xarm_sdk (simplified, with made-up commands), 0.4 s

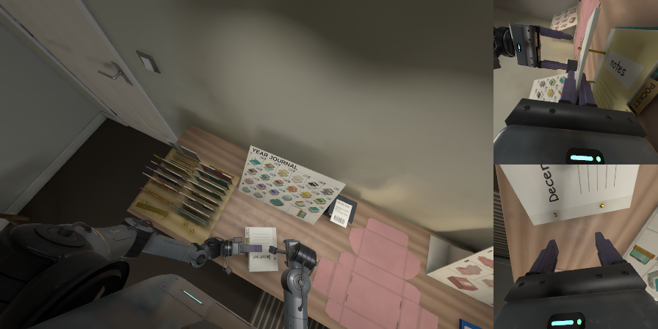R 245 -156 100, -2 3 -100, 88 48 0, 71. L 198 -42 78, 47 -88 -10, -5 9 -99, 8. Base. Head 29 68. Camera 210 27 982, 33 18 -93, 48 -88 0
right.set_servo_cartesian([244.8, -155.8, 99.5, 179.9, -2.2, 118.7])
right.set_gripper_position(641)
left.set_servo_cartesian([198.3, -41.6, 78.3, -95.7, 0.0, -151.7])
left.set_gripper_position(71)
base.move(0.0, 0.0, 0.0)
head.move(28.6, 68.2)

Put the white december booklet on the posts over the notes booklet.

right.set_servo_cartesian([244.9, -155.4, 99.6, 179.9, -2.2, 118.7])
left.set_servo_cartesian([199.0, -42.4, 50.0, -102.1, 0.0, -151.7])
left.set_gripper_position(45)
base.move(0.0, -0.2, 0.0)
